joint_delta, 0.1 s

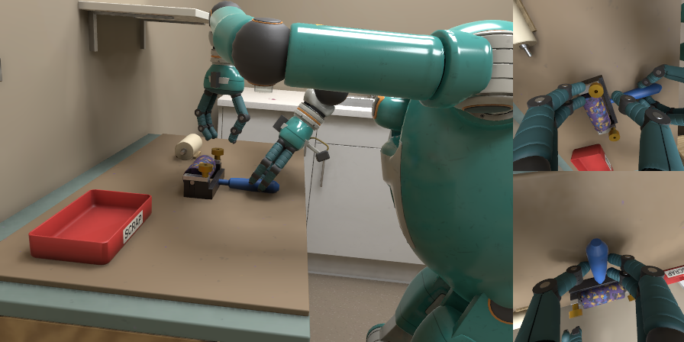R joints 108 28 -89 121 52 -79 31, 400 91 34, 51 23 -83, -10 97 21, 23, tips 0 -21 146, 12 20 147, -12 19 146. L joints 100 37 -63 86 -90 100 -126, 501 35 109, 0 1 -100, -96 27 1, 37, tips 0 28 146, 12 -27 147, -12 -26 147. Torso joints 454. Base. Camera 254 934 309, 17 -94 -29, -98 -20 7

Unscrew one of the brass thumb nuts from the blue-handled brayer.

R500500500500500500500481t500511495i500491497m500493497 L500500500500500500500501t500500500i500500500m500500500
